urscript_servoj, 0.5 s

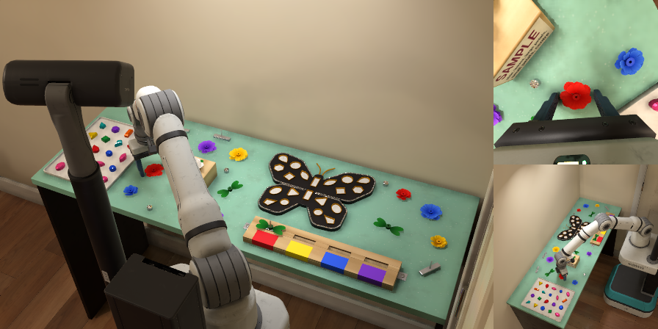R joints -48 57 72 -1 51 -2, 508 496 14, 1 0 -100, -78 63 -1, 69. Torso joints 462. Base. Camera -612 -449 1267, 66 36 -66, 44 -90 -5
servoj([-0.8393, 0.9899, 1.2577, -0.0100, 0.8881, -0.0426])
rq_move(95)
set_torso([0.462])
set_base([0.000, 0.000, 0.0000])

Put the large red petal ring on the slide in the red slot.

servoj([-0.8393, 0.9899, 1.2569, -0.0099, 0.8892, -0.0425])
rq_move(149)
